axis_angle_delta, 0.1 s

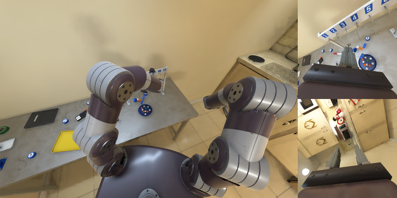R 444 -461 333, 36 -91 -19, 14 25 -96, 46. L 505 139 302, 59 50 -63, 10 -82 -56, 2. Base. Head 9 51. Camera 17 10 779, 62 9 -78, 15 -99 0

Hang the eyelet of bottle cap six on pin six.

right position: 0.0 0.0 0.0
left position: 2.9 -4.4 -0.8; rotation: -0.54 -0.77 0.33 14.5; gripper: 0.0
base: 0.0 0.0 0.0
head: -0.2 0.0
